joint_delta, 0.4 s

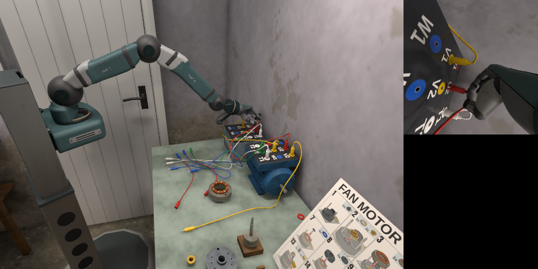R joints 28 62 77 -25 -63, 739 -385 150, 30 -76 -58, 95 30 9, 0, tips 17 37 104, 20 50 108, 6 44 70. Torso joints 754. Base. Camera -112 -967 657, 56 67 -49, 75 -66 -3

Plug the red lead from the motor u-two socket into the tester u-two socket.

R503520492494497510t501491503i498514500m500499503
